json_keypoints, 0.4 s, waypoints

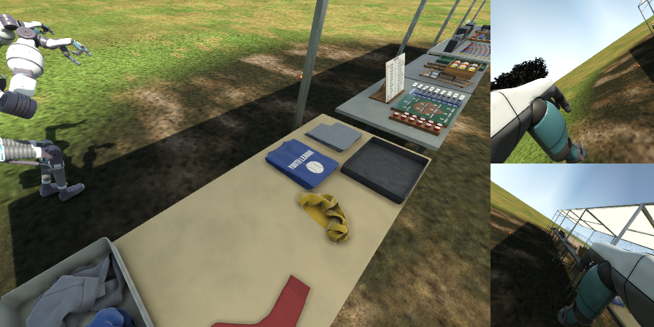R 635 -442 1207, 46 -21 -86, 78 -38 50, 50, tips 21 10 153, 21 106 155, 9 54 93. L 636 445 1207, 45 22 -87, -78 -37 -50, 50, tips 21 -10 153, 21 -106 154, 9 -54 93. Base. Camera 289 -2213 1615, 54 50 -68, 68 -73 1
{"right": {"points": [580.2, -417.0, 1311.2, 607.9, -428.8, 1189.9, 662.2, -455.0, 1224.9], "thumb": [21.1, 10.0, 153.4], "index": [21.4, 106.0, 154.6], "middle": [8.8, 54.2, 92.8]}, "left": {"points": [582.4, 418.5, 1310.5, 609.0, 431.8, 1189.0, 664.0, 457.4, 1224.1], "thumb": [21.2, -9.8, 153.4], "index": [21.0, -106.4, 154.4], "middle": [8.7, -54.1, 92.6]}, "base": [0.0, 0.0, 0.000]}

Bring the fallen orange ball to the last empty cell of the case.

{"right": {"points": [580.9, -417.0, 1310.7, 608.6, -428.9, 1189.4, 663.0, -455.1, 1224.4]}, "left": {"points": [583.1, 418.5, 1310.1, 609.7, 431.8, 1188.7, 664.6, 457.4, 1223.7]}, "base": [79.2, 1.4, 0.003]}
